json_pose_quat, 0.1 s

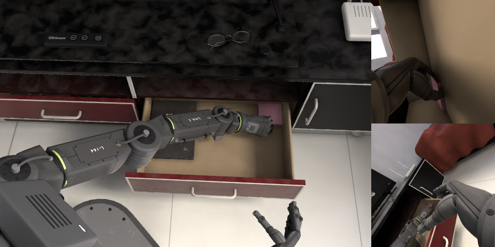R 476 -155 357, 42 90 -7, 87 -42 -24, 81, tips 13 -10 103, 18 89 104, 3 90 105, -11 90 102, -24 88 86. L 734 82 126, 77 18 -61, -23 97 0, 27, tips 13 -11 105, 13 -65 106, 5 -37 62, -8 -34 56, -18 -33 50. Camera 186 -212 1287, 27 36 -89, 75 -66 -4
{"right": {"position": [0.476, -0.155, 0.357], "rotation": [0.435, -0.659, -0.315, -0.527], "gripper": 0.081, "thumb": [0.013, -0.010, 0.103], "index": [0.018, 0.089, 0.104], "middle": [0.003, 0.090, 0.105], "ring": [-0.011, 0.090, 0.102], "little": [-0.024, 0.088, 0.086]}, "left": {"position": [0.734, 0.082, 0.126], "rotation": [0.437, -0.105, 0.892, 0.049], "gripper": 0.027, "thumb": [0.013, -0.011, 0.105], "index": [0.013, -0.065, 0.106], "middle": [0.005, -0.037, 0.062], "ring": [-0.008, -0.034, 0.056], "little": [-0.018, -0.033, 0.050]}}

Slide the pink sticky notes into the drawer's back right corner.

{"left": {"position": [0.732, 0.081, 0.126], "gripper": 0.028, "thumb": [0.012, -0.009, 0.104], "index": [0.012, -0.070, 0.105], "little": [-0.018, -0.033, 0.049]}}
